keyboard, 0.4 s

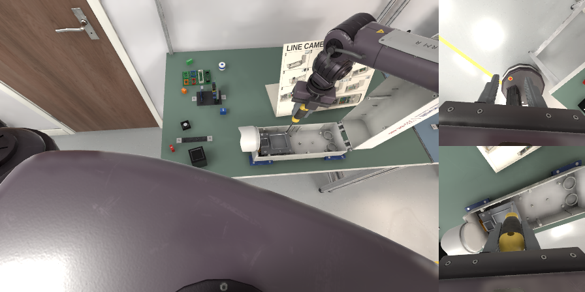R 282 554 373, 0 100 0, 98 0 -22, 31. L -485 546 175, 0 100 -1, 76 0 64, 44. Base. Head 20 66. Camera 1600, 0 91 41, 100 0 0

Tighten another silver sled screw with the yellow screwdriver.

R> a2 w2 e50 x31
